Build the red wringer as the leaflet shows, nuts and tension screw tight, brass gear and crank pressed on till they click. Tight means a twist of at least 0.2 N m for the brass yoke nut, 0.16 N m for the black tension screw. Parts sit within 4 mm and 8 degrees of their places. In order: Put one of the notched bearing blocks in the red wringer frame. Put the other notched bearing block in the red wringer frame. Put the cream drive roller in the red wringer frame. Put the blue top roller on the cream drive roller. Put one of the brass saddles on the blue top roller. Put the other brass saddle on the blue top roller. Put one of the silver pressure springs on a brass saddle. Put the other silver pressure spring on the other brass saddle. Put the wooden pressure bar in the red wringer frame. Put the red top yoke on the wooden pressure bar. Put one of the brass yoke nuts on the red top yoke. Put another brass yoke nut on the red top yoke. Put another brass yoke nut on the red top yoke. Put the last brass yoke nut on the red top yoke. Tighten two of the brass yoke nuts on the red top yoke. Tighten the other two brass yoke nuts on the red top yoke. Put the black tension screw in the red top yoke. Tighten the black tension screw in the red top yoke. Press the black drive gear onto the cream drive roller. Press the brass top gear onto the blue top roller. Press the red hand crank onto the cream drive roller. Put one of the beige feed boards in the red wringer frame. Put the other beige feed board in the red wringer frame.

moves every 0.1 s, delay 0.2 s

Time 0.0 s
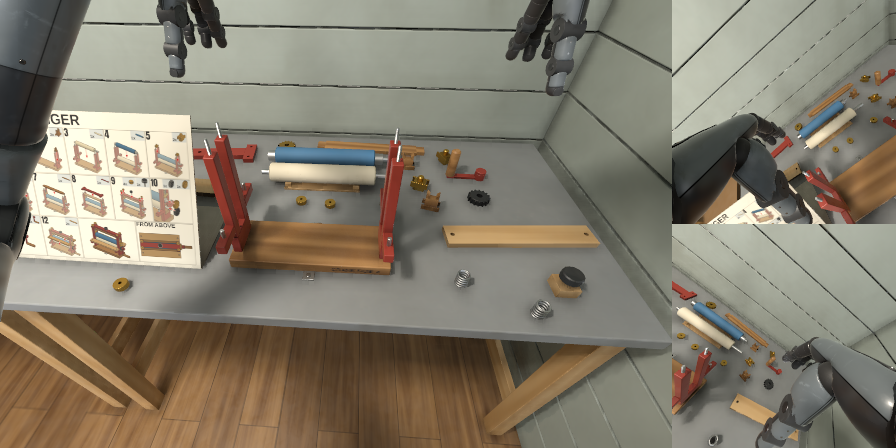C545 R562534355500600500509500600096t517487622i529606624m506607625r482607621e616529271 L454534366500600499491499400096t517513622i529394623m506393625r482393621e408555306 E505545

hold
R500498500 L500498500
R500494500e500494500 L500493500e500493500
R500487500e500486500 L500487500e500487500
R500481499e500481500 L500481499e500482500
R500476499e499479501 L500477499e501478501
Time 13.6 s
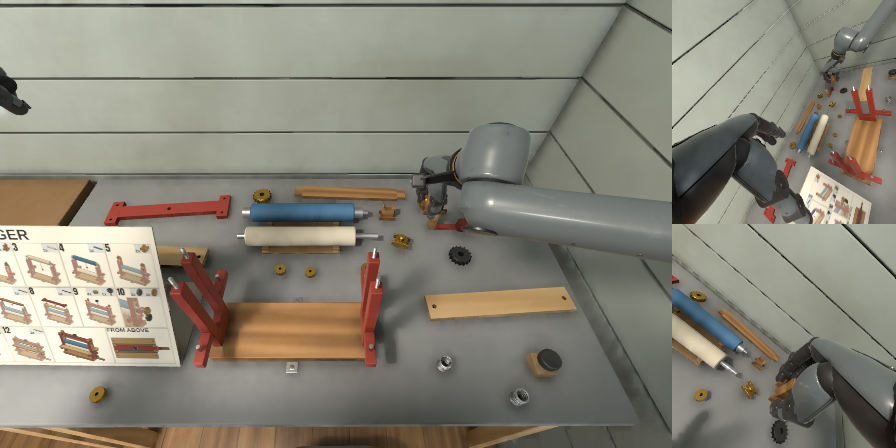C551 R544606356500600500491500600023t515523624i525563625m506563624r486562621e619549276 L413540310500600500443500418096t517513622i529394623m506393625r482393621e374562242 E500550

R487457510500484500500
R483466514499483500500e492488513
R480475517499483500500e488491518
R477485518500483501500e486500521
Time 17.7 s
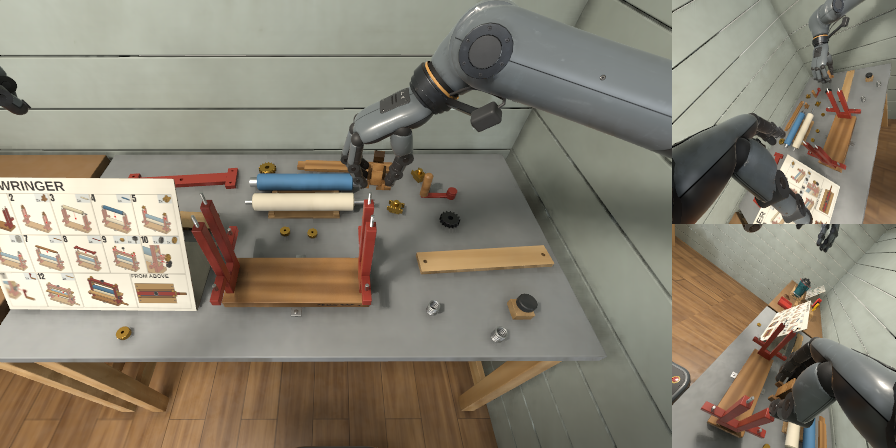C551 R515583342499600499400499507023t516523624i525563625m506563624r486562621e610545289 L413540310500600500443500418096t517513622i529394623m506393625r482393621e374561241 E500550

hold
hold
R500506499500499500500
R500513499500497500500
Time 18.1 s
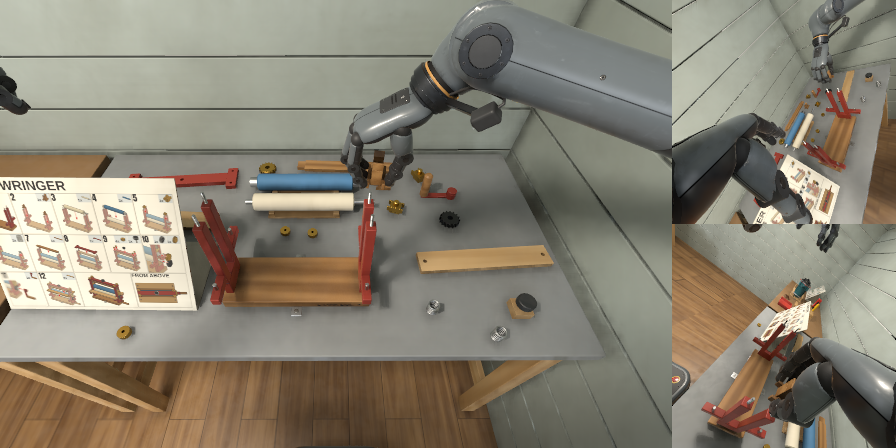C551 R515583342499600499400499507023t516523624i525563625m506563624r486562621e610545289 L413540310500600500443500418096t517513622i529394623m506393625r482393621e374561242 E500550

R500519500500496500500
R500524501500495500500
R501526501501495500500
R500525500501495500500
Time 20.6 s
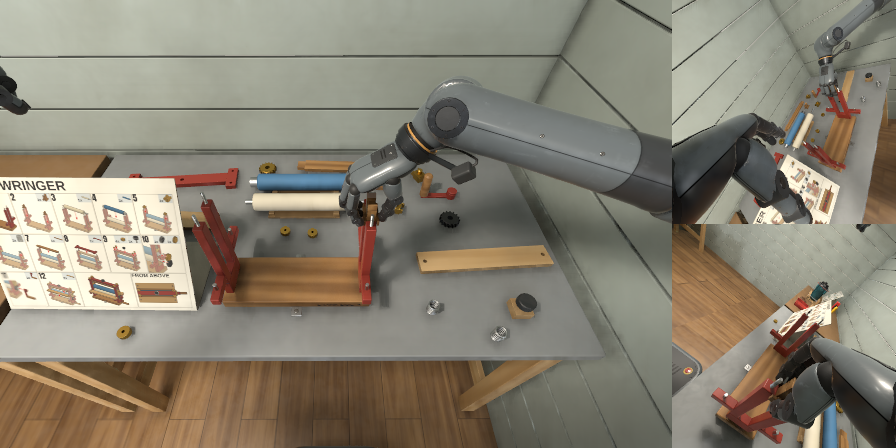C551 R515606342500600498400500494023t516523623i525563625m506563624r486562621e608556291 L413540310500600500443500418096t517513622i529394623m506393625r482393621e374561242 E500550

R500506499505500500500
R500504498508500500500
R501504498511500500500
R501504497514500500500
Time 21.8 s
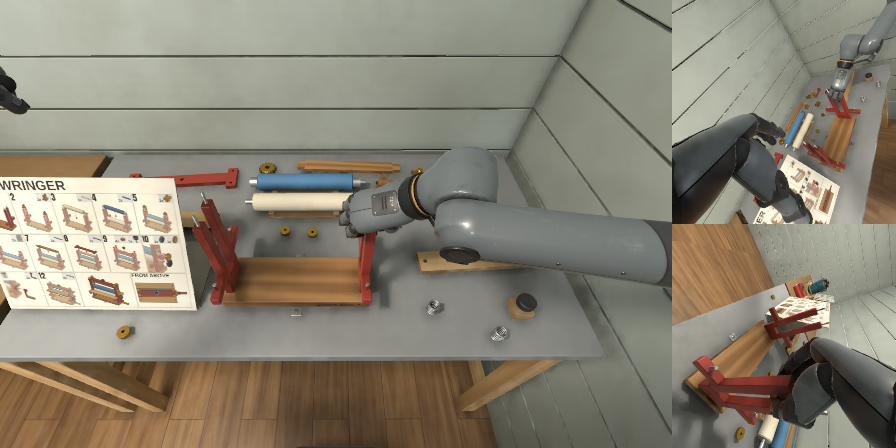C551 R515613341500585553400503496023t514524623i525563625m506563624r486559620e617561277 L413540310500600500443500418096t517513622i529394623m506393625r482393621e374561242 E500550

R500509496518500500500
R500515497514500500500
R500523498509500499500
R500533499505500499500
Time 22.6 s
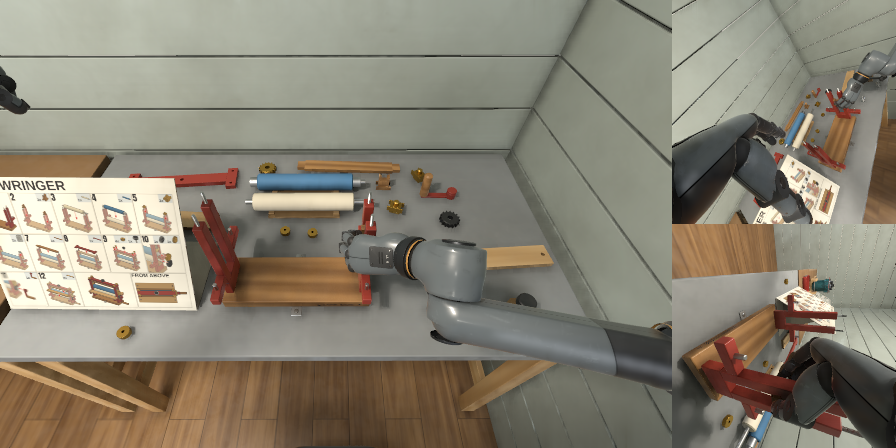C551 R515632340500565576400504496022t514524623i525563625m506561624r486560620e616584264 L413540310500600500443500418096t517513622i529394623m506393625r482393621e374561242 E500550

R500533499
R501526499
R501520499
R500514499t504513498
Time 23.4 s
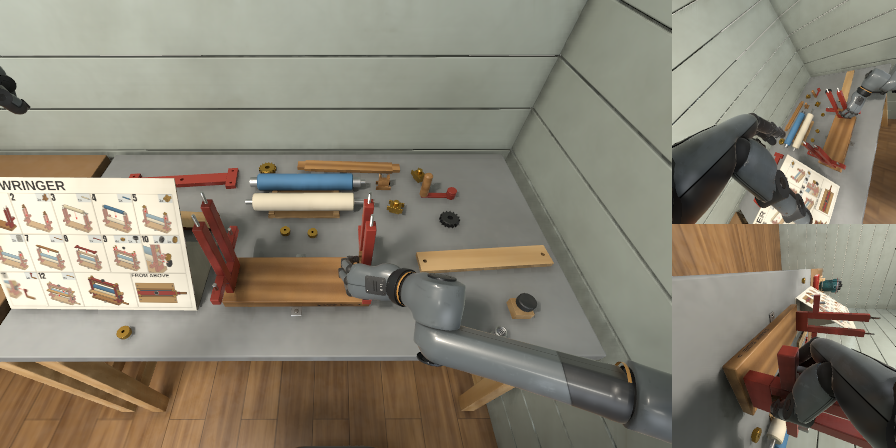C550 R514649340499565576400504496022t514523624i525563625m506561623r486559620e610595259 L413540310500600500443500418096t517513622i529394623m506393625r482393621e373561242 E500550

Rt500499500i500502500m500503501r500503500
Rt501499500i500503500m500503500r500503500
Rt501496500i501507500m500508500r499508500
Rt502495500i501508500m500510500r499511500
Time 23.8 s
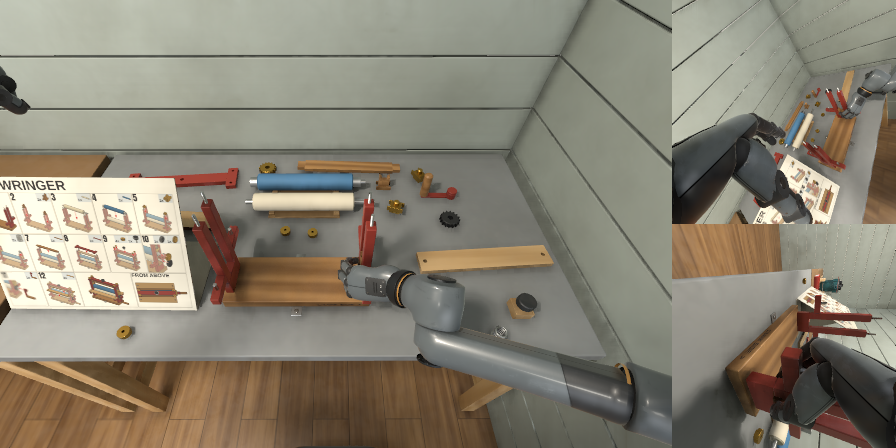C551 R515650340500565576400504496027t514521624i525566625m506564624r486562620e610595259 L413540310500600500443500418096t517513622i529394623m506393625r482393621e374561242 E500550

Rt502498500m500508501
Rt502501500r499506501
hold
hold
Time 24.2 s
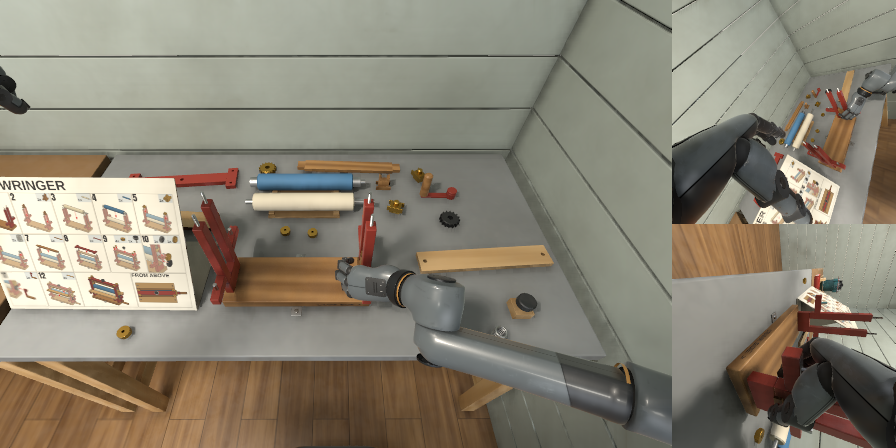C551 R515651340500566575400504496039t516518624i526573625m506573625r485573621e610595259 L413540310500600500443500418096t517513622i529394623m506393625r482393621e374561242 E500550

R500496496t500501500
R500491491
R500487487
R500486484
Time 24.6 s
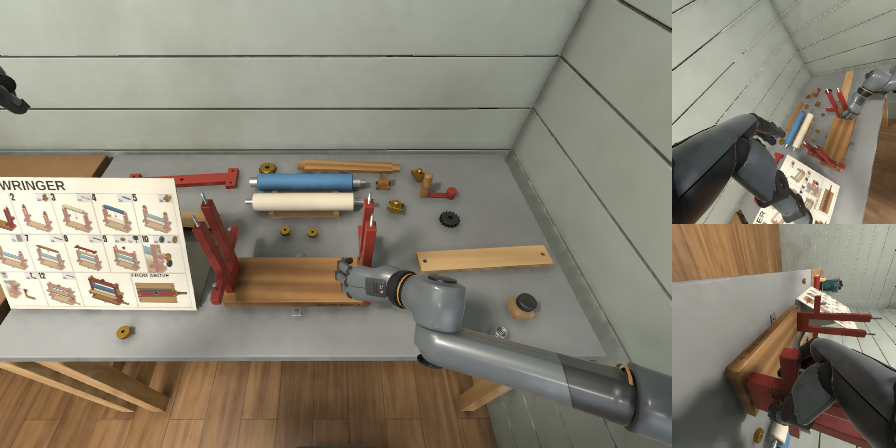C551 R515649338500566575400504496038t517520624i526574625m506574625r485574621e611595258 L413540310500600500443500418096t517513622i529394623m506393625r482393621e374561242 E500550

R500485481
R501483478
R500482477e509490491
R500484478
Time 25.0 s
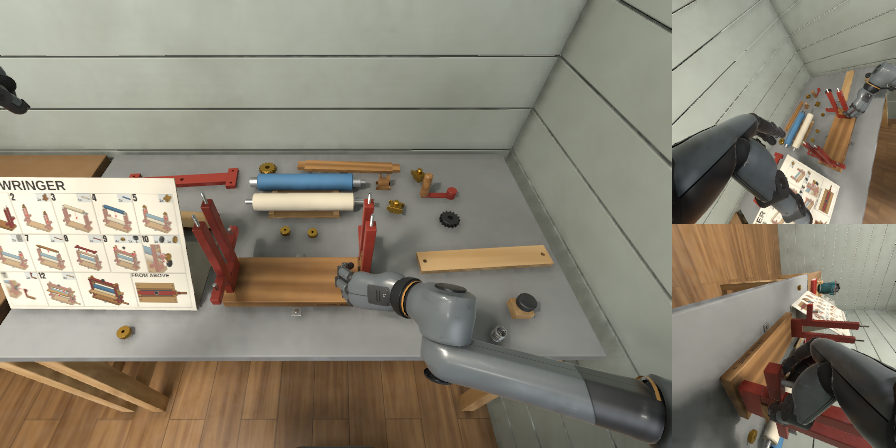C551 R515642330500566575400504496037t517520624i526574625m506574625r485574621e615592254 L413540310500600500443500418096t517513622i529394623m506393625r482393621e374561242 E500550

R500487482
R500491488
R500495494
hold
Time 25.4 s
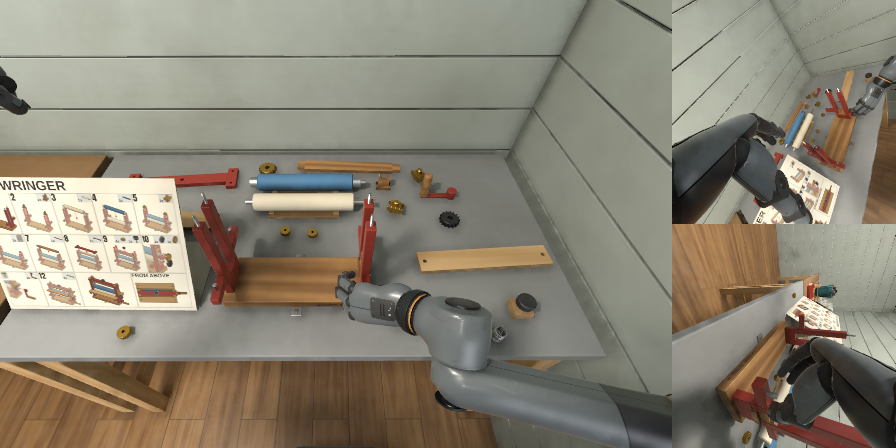C551 R515636322500566575400504496037t517520624i526574625m506574625r485574621e618589250 L413540310500600500443500418096t517513622i529394623m506393625r482393621e374561242 E500550

R500500500
hold
hold
R500497500e500497501 L500496500e500497500
R500491500e500491501 L500491500e500491500
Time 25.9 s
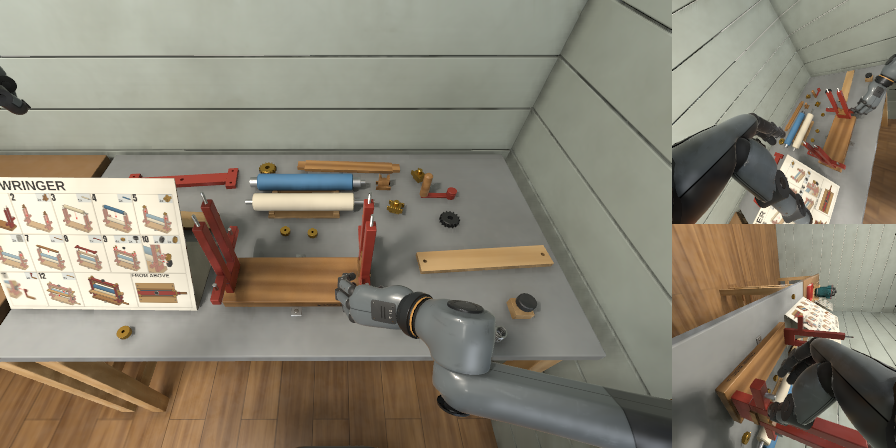C551 R515636321500566575400504496037t517520624i526574625m506574625r485574621e618588250 L413540310500600500443500418096t517513622i529394623m506393625r482393621e374561242 E500550

R500485500e500485500 L500485500e500485500
R500480500e500480500 L500480500e500480500
R500475500e501477501 L500475499e500476501
R500475500e501477501 L500475499e500476501
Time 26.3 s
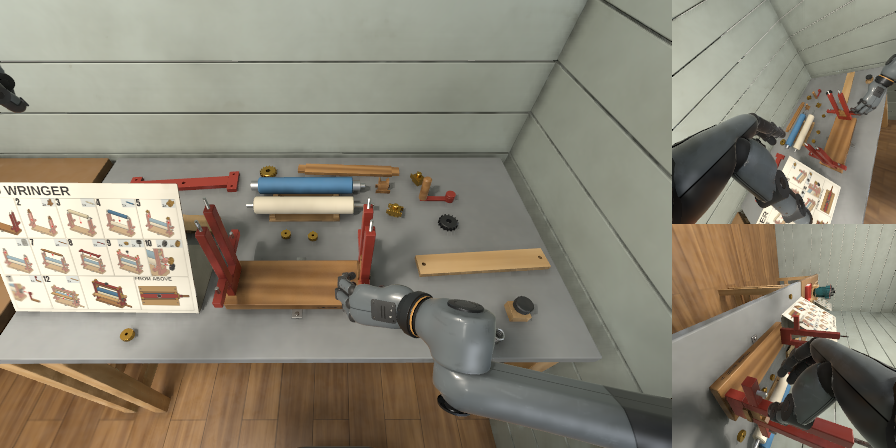C551 R515635321500566575400504496037t517520624i526574625m506574625r485574621e618589250 L413540310500600500443500418096t517513622i529394623m506393625r482393621e374562242 E500550

R500477500e501478501 L500477500e500477500
R500479500e500479500 L500479500e500479500
R500480499e500479499 L500480500e500480500
R500480499e500479499 L501480500e500480500
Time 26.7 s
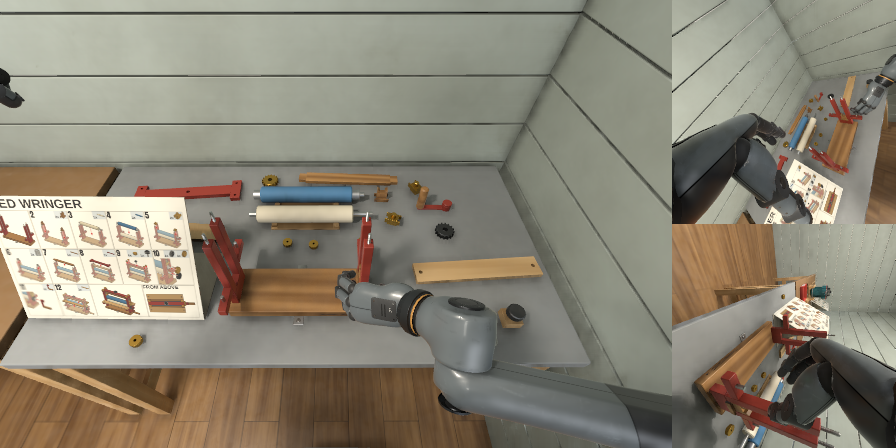C551 R515634321500566575400504496037t517520624i526574625m506574625r485574621e618587251 L413538310500600500443500418096t517513622i529394623m506393625r482393621e373560242 E500550

R500478500e500479500 L501478500e500478500
R500478500e500479500 L500478500e500479500
R500479500e500479500 L500479500e500479500
R500480500e500479500 L500480500e500479500
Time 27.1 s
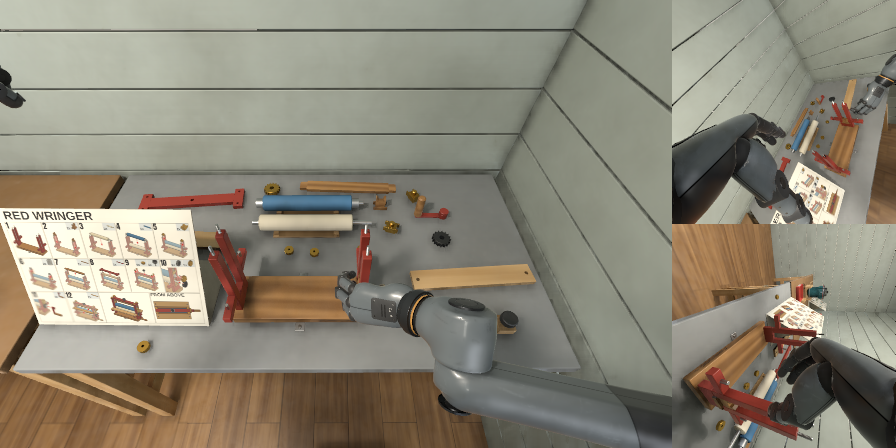C551 R515634321500566575400504496037t517520624i526574625m506574625r485574621e618589251 L413538310500600500443500418096t517513622i529394623m506393625r482393621e373561242 E500550

R500479500e500479500 L500479500e500479500
R500479500e500479500 L500479500e500480500
R500481500e500480499 L500481500e500481499
R500486500e498483498 L500486500e501485498
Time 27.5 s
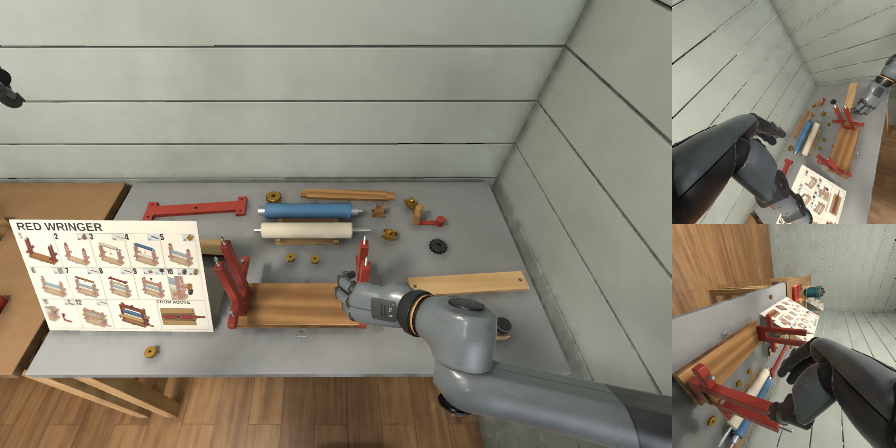C551 R515634321500566575400504496037t517520624i526574625m506574625r485574621e618589251 L413538310500600500443500418096t517513622i529394623m506393625r482393621e373561242 E500550

R500492500e499489498 L500492500e501491499
R500497500
L500499500
hold
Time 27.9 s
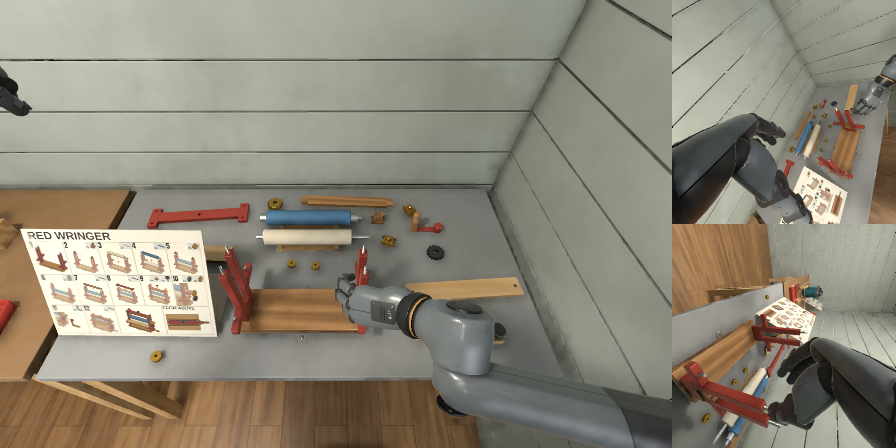C550 R515636321500566575400504496037t517520624i526574625m506574625r485574621e618589250 L413541310500600500443500418096t517513622i529394623m506393625r482393621e374562242 E500550

hold
hold
B502500500
B510500500
B524500500
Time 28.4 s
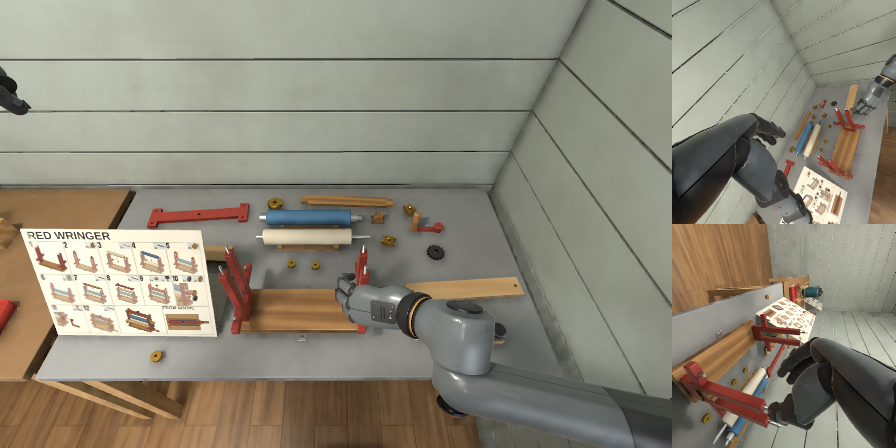C551 R515636321500566575400504496037t517520624i526574625m506574625r485574621e618588251 L413540310500600500443500418096t517513622i529394623m506393625r482393621e374562242 E500550

B537500500
B548500500
B555500499
B559500499
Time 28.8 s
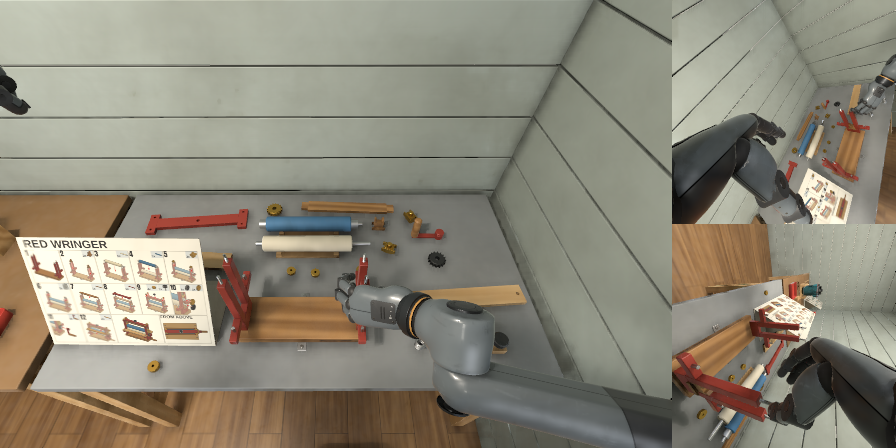C550 R515635322500565576400504496037t517520624i526574625m506574625r485574621e618589253 L413540311500600501443501418096t517513622i529394623m506393625r482393621e374562245 E500551

B559500499
B556500500
B549500500
B539500500
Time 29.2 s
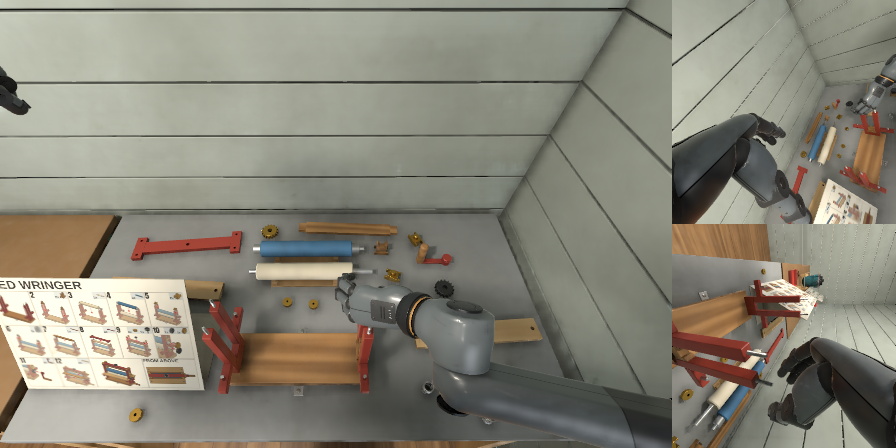C551 R515636321500566575400504496037t517520624i526574625m506574625r485574621e618588249 L413540310500600500443500418096t517513622i529394623m506393625r482393621e374561241 E500550

B527500500
B513500500
hold
hold
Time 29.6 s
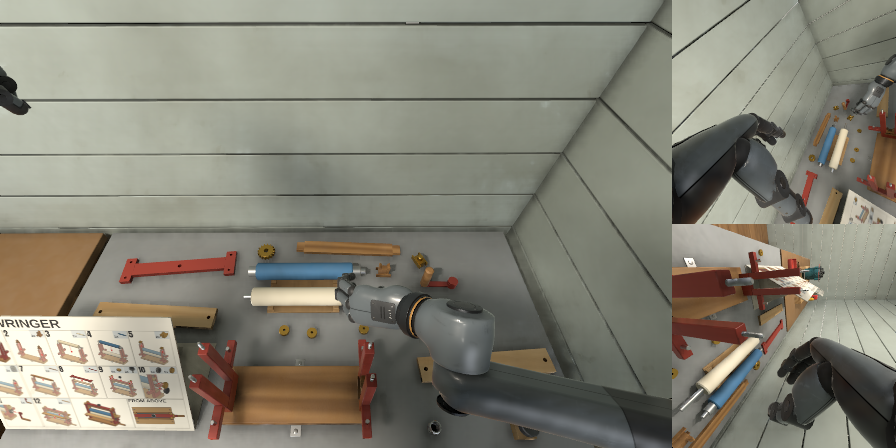C551 R515636321500566575400504496037t517520624i526574625m506574625r485574621e618588248 L413541310500600499443499418096t517513622i529394623m506393625r482393621e374561240 E500550

hold
hold
hold
hold
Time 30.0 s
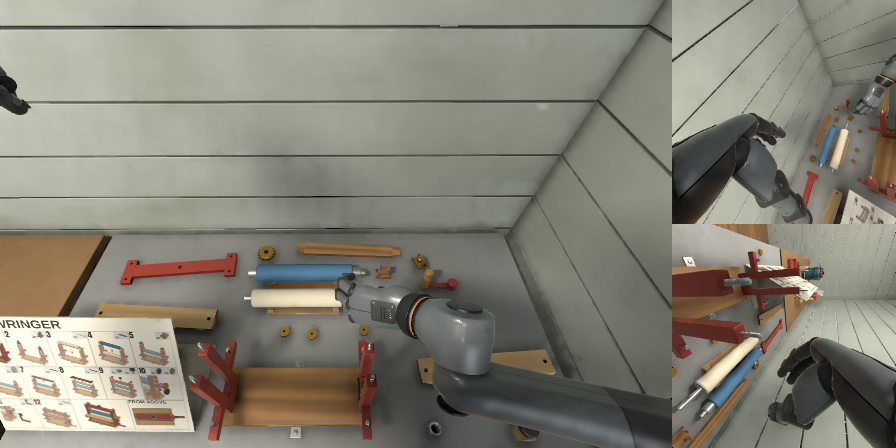C550 R515636322500565576400504496037t517520624i526574625m506574625r485574621e618589252 L413540310500600500443500418096t517513622i529394623m506393625r482393621e374562243 E500550

hold
hold
hold
R498500506497500500500t500499500i500501500m500501500r500501500
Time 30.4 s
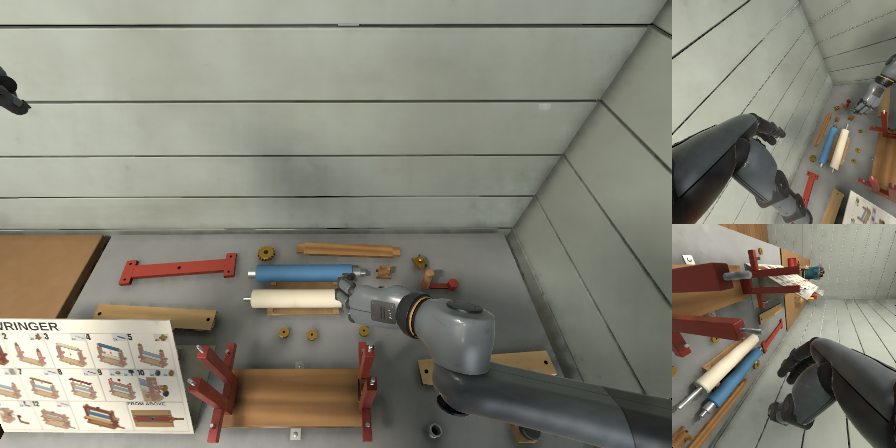C551 R515636321500566575400504496037t517520624i526574625m506574625r485574621e618588250 L413540310500600500443500418096t517513622i529394623m506393625r482393621e374561241 E500550

R495500513494500500500t500497500i500503500m500503500r500504500
R491499520491500500500
R488498525488500500500
R486498530485500500500i500501500m500501500
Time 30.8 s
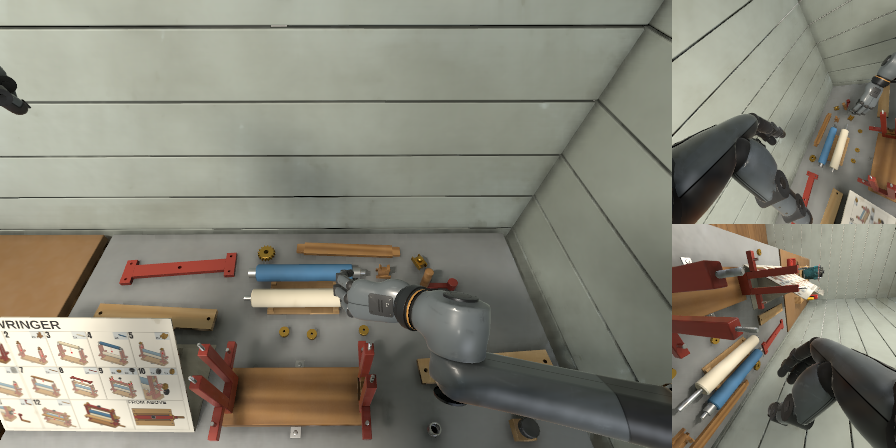C550 R514636324500569573400504496039t517519624i526575625m506575625r485575621e617588255 L413540310500600500443500418096t517513622i529394623m506393625r482393621e373562242 E500550

R484498534483500500500
R483498536482500501500
R484498537481501501500
R488497537481504501500
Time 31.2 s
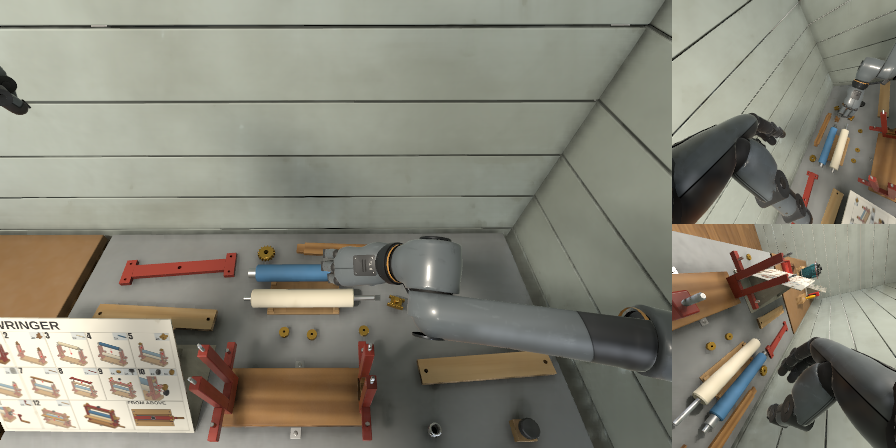C550 R507636338500584554400503495043t517517624i526577625m506577625r485577621e609579281 L413540310500600500443500418096t517513622i529394623m506393625r482393621e373561242 E500550

R493497535482507502500
R499498531485510503500
R505499527487512503500
R511499523489514503500
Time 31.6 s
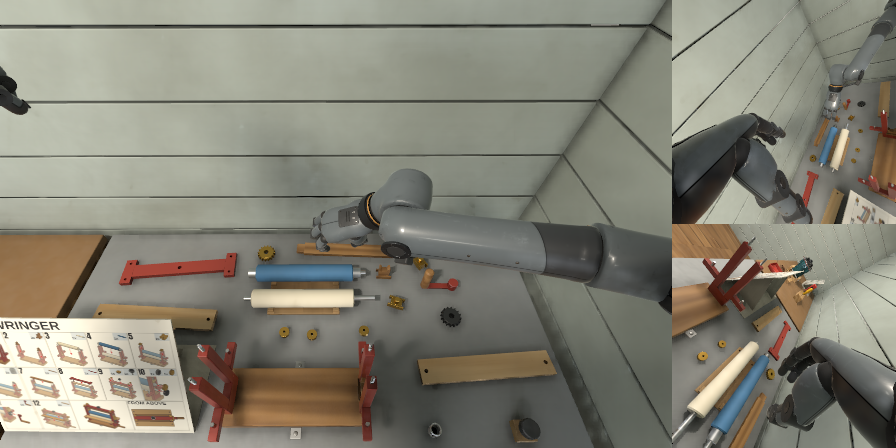C551 R502636351501595531400501500043t517517624i526577625m506577625r485578621e601573293 L413540310500600500443500418096t517513622i529394623m506393625r482393621e374561242 E500550

R515499519492516503500
R518500516494517502500
R520500514495518502500
R522500511496518502500
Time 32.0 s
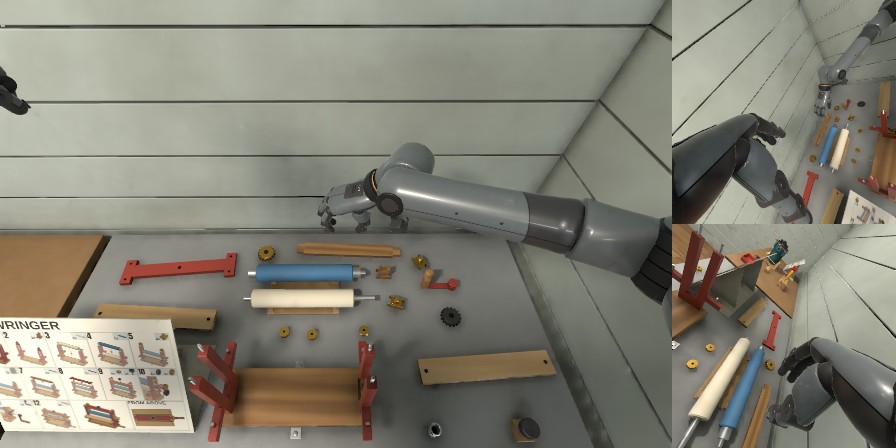C551 R506636361502599514402499521043t517517624i526577625m506577625r485578621e597572296 L413540310500600500443500418096t517513622i529394623m506393625r482393621e374561242 E500550

R522500509497518502500
R522501507498518501500
R522502507499518501500
R522505506498518501500
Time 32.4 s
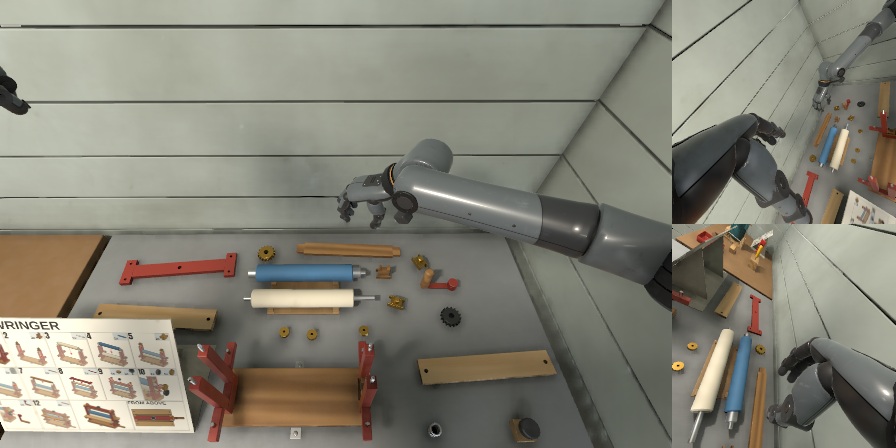C551 R515636367502600507412498547043t517517624i526577625m506577625r485578621e601573293 L413540310500600500443500418096t517513622i529394623m506393625r482393621e374562242 E500550

R521507506498518501500
R519510506499518501500
R518513506499518501500
R517517505499518501500
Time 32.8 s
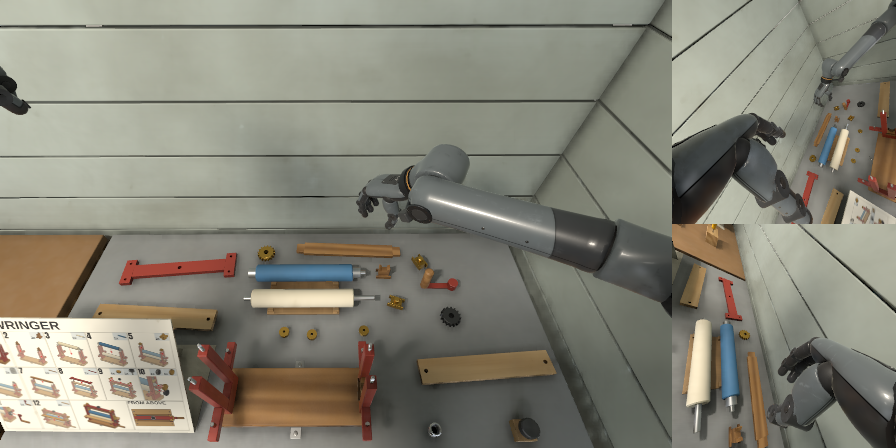C551 R526638370501600503431499572043t517517624i526577625m506577625r485578621e604576287 L413540310500600500443500418096t517513622i529394623m506393625r482393621e374562242 E500550

R515521504499518501500
R513526503499518501500e495517493
R511531503499518500500
R507540502500518500500
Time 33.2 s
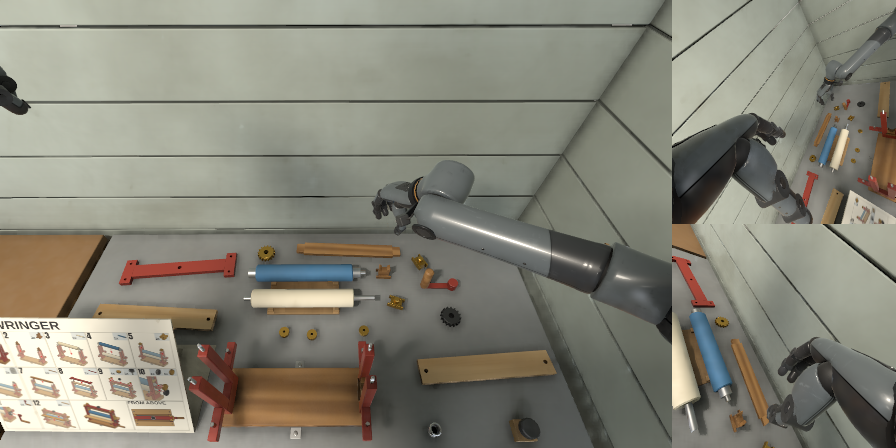C551 R533646372500600501454499589043t517517624i526577625m506577625r485578621e603583284 L413540310500600500443500418096t517513622i529394623m506393625r482393621e374561242 E500550

R504547501500518500500
R501550499500517500500
R499550499501516499500
R499545499501514499500
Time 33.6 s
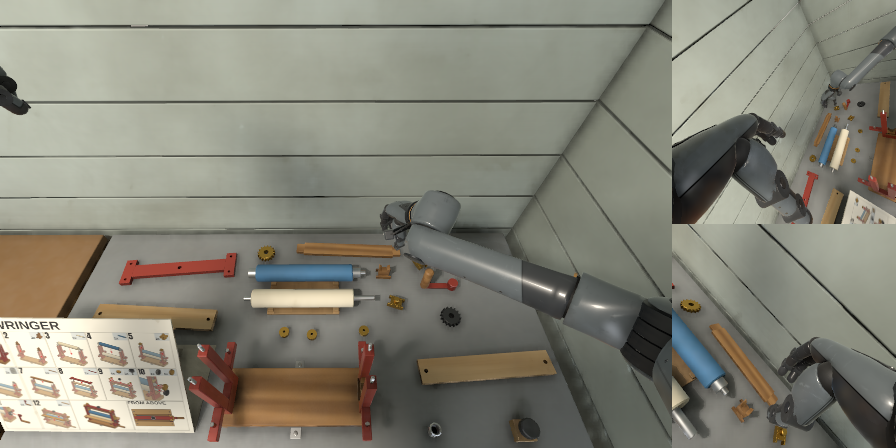C551 R536664373499600499480501598043t517517624i526577625m506577625r485578621e595596280 L413540310500600500443500418096t517513622i529394623m506393625r482393621e374562242 E500550

R500537499501511500500e477517497
R500527499500508500500
R500519499500506500500
R500510499
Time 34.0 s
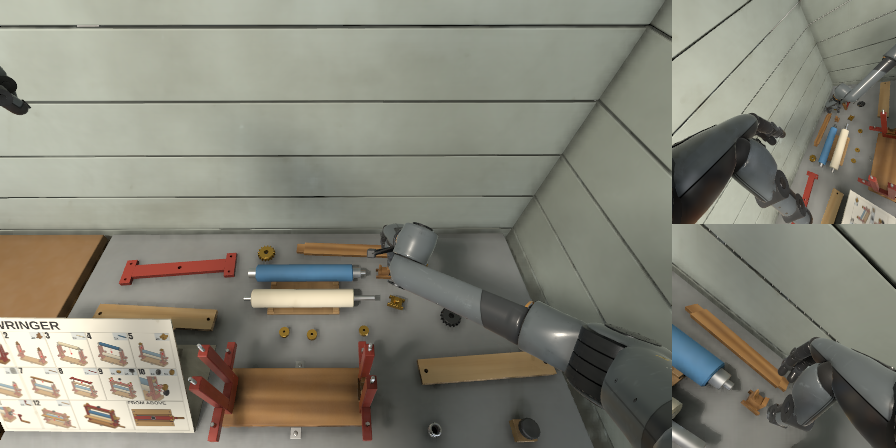C551 R536683373500600500499500600043t517517624i526577625m506577625r485578621e585604279 L413540310500600500443500418096t517513622i529394623m506393625r482393621e374562242 E500550

hold
hold
hold
R498507502
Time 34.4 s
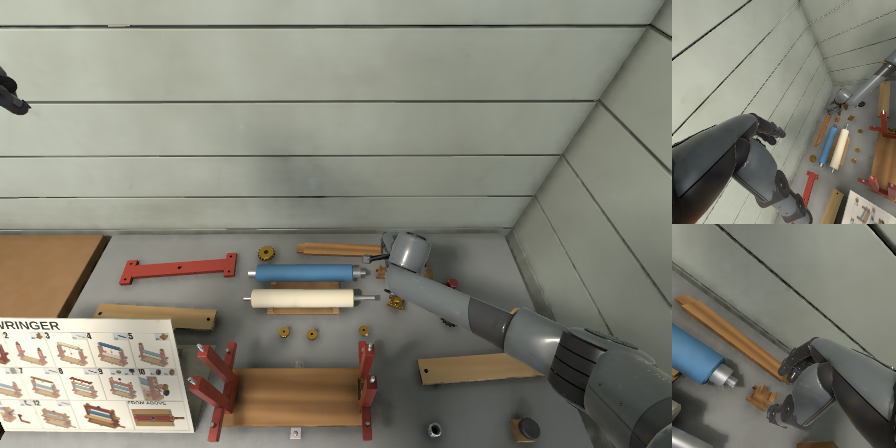C551 R536686373500600500503500600043t517517624i526577625m506577625r485578621e582606278 L413540310500600500443500418096t517513622i529394623m506393625r482393621e374562242 E500550

R496515504
R494521505
R494525505
R495523504
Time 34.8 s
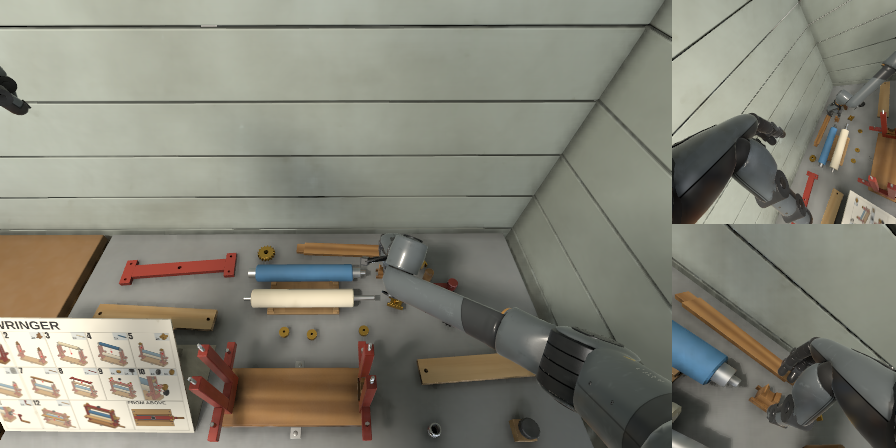C551 R534692374500600500503500600043t517517624i526577625m506577625r485578621e577607280 L413540310500600500443500418096t517513622i529394623m506393625r482393621e373562242 E500550

R497519502
R499517500
R500517499
R500516500
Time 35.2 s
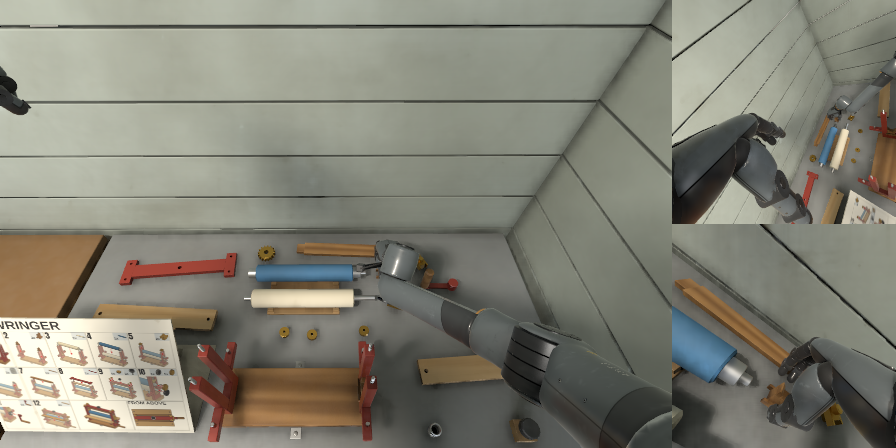C551 R533701375500600500503500600043t517517624i526577625m506577625r485578621e569608281 L413540310500600500443500418096t517513622i529394623m506393625r482393621e374562242 E500550

R500514500
R500507500
Rt501504500i500498500m500497500r500497500
Rt501510500i499492500m500491500r501491500
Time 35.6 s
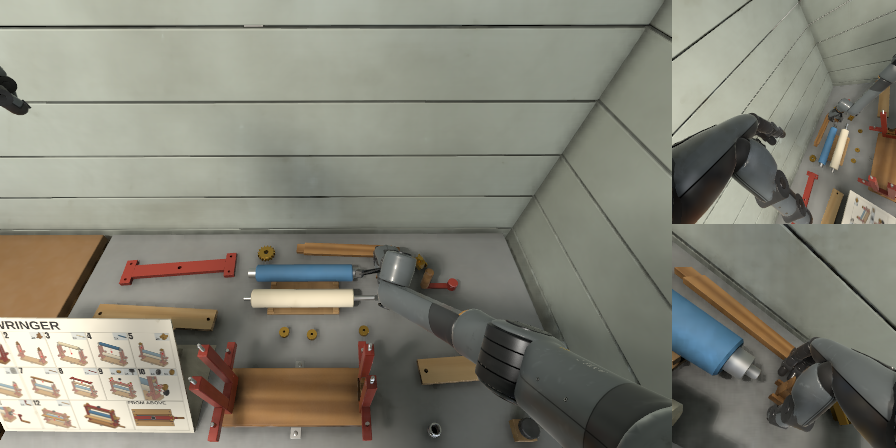C550 R533706376499600500503500600044t516516624i526576625m506577625r485578621e560608283 L413540310500600500443500418096t517513622i529394623m506393625r482393621e374562242 E500550

Rt501513500i499488500m500488500r501488500
R501505499i499488500m500489500r501489500
Rt501509500i499494500m500495500
Ri500497500m500497500
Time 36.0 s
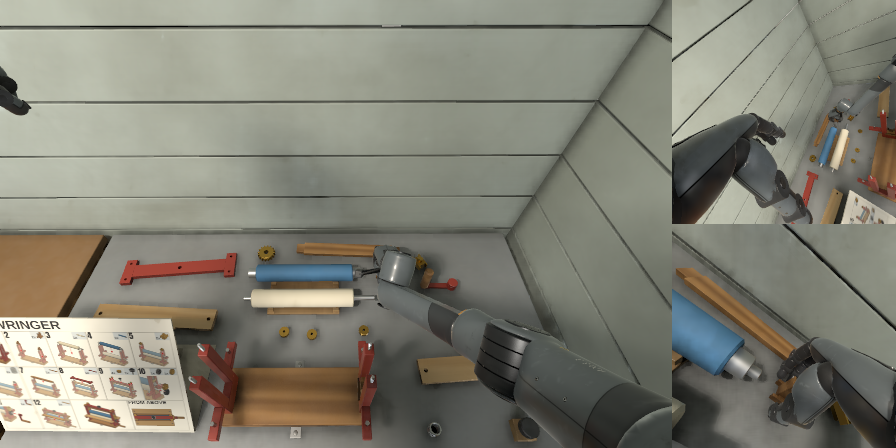C550 R532706376499600500503500600030t515520624i525567625m506566625r486567621e560608283 L413540310500600500443500418096t517513622i529394623m506393625r482393621e374562243 E500550

Rt502509499
Rt502509498i500497499m500498499r501494500
Rt503514497i500495498m500497499
Rt503518496i499492498m500497499
